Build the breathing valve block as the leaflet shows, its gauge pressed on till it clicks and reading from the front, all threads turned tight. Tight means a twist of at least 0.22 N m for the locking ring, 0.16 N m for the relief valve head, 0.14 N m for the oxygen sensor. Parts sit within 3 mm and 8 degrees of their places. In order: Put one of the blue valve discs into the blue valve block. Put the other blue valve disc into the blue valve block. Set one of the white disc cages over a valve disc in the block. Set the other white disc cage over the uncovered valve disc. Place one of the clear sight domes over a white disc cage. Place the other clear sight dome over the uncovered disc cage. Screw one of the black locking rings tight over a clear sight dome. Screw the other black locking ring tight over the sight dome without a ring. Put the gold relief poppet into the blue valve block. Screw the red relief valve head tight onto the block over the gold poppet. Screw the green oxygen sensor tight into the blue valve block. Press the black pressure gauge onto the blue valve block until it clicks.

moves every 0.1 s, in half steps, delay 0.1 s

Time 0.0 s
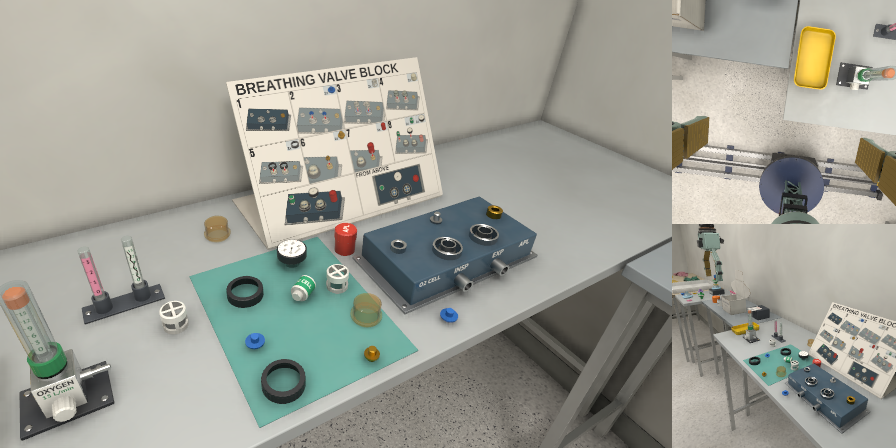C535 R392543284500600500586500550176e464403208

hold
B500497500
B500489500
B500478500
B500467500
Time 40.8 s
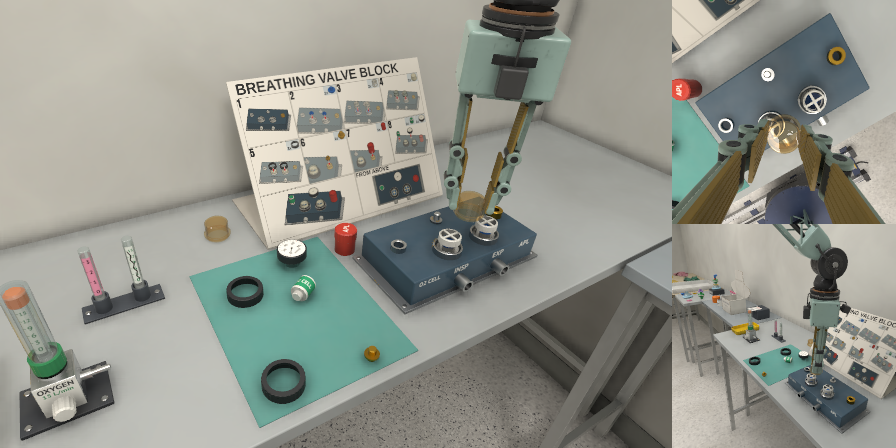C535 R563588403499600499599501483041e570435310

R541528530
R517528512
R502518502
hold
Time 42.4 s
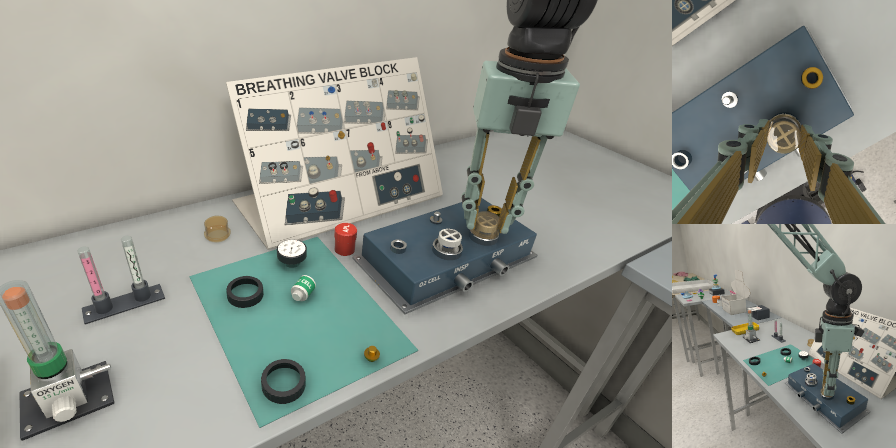C535 R571604408500600500599500483042e572444318

hold
hold
hold
R500486500
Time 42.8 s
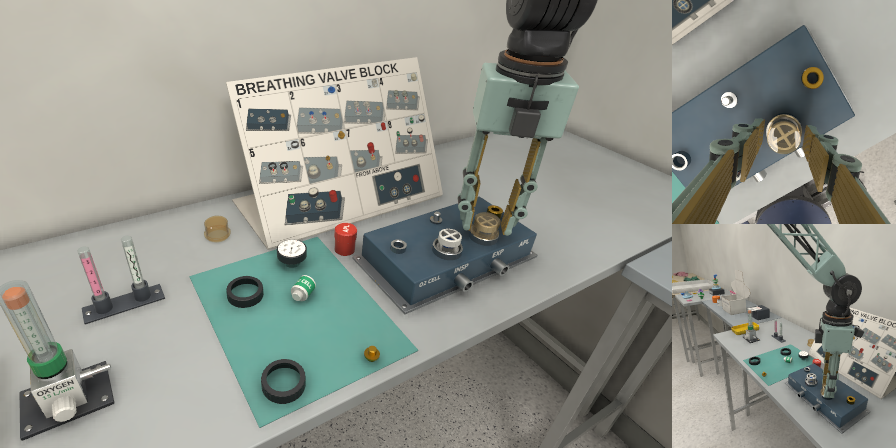C535 R571604408500600500599500483054e572444318

R498472498500500500512
R483452496
R463446494
R434460485
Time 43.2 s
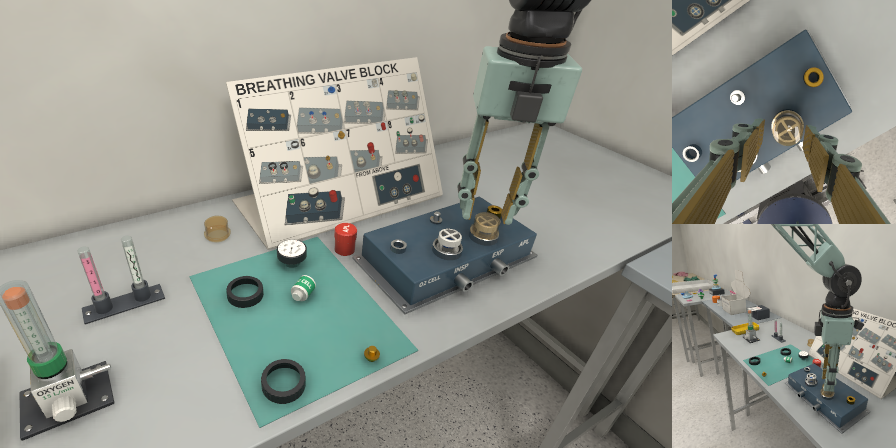C535 R567595407500600500599500483063e570439313

R409484479
R395506479500500500500
R393510479
R395510477
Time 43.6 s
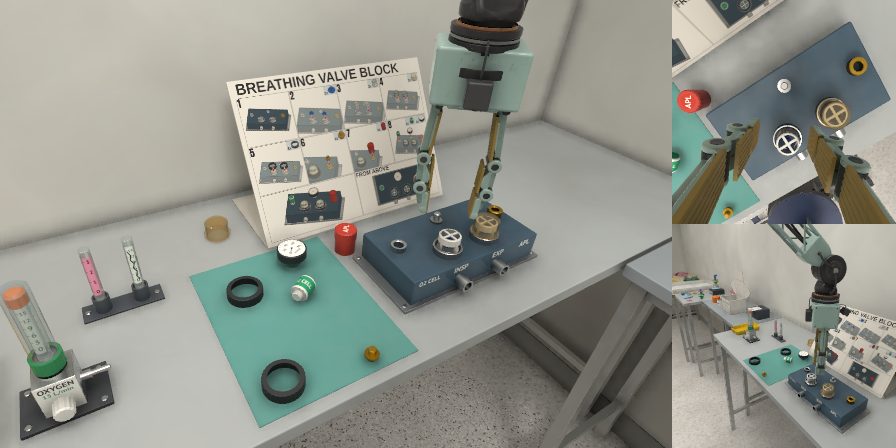C535 R545594403501600501598499483066e558437310

R395512477
R397512478
R397512478
R395512477
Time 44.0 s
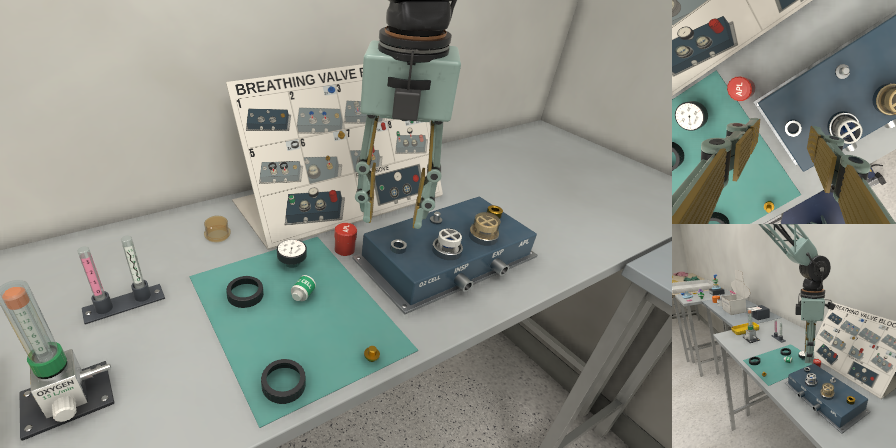C535 R523597398501600500598499483066e545438309

R395512477
R395512479
R395512481
R394512491
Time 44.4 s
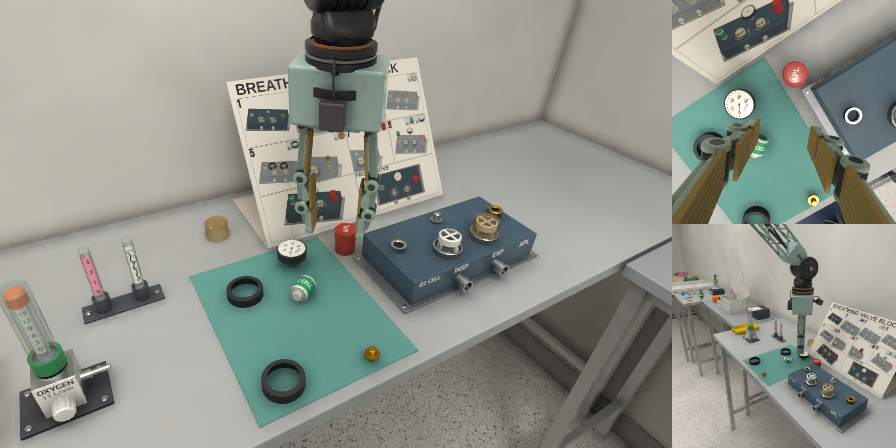C535 R500599394501600500598499483066e532441307

R396512503
R398514521
R403512538
R411512555
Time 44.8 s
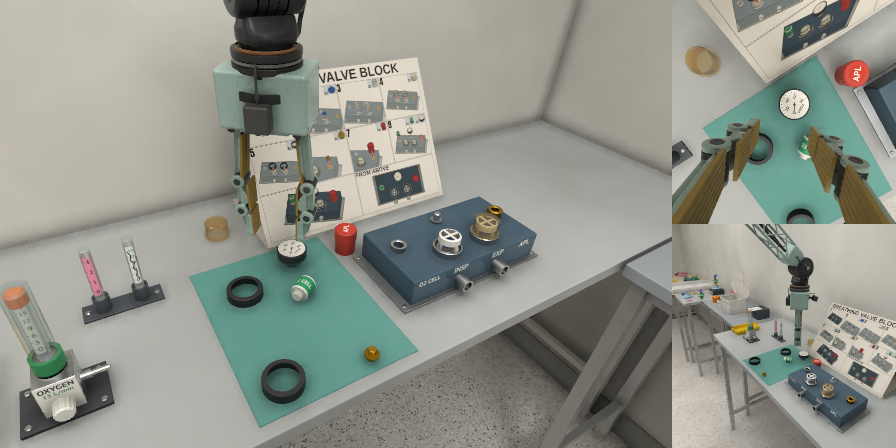C535 R477602398501600500598498483066e519451310

R416512567
R421512575
R423514576
R431520570
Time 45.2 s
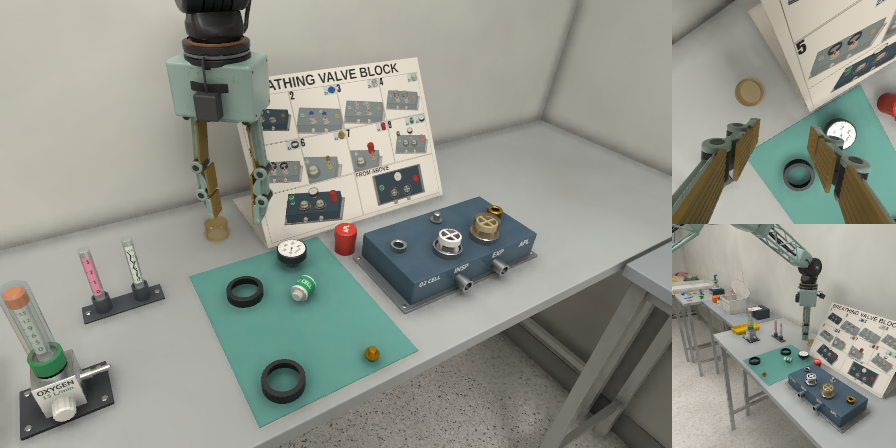C535 R460604413502600498598498483066e509469320

R440526559
R462528538
R484526520
R499514508
